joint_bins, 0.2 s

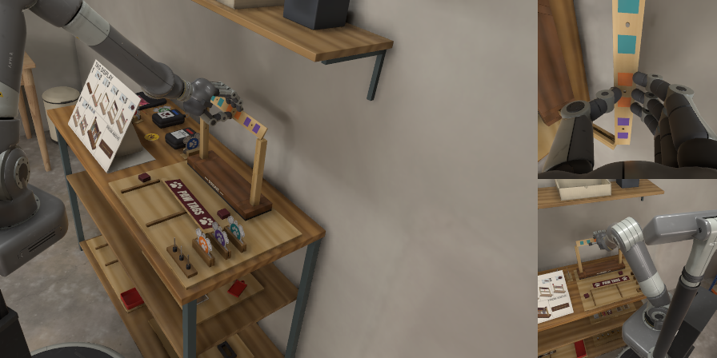R joints -31 24 -48 120 2 -20 28, 719 -187 322, 80 -36 -48, 44 -20 88, 16, tips 0 -22 176, 30 17 179, 0 17 178, -30 17 179. Torso joints 826. Base. Camera -377 -841 937, 75 33 -57, 47 -88 10

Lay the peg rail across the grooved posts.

120 140 122 142 158 79 137 2 128 128 128 128 128 128 128 128 128 128 128 128 128 128 128 128
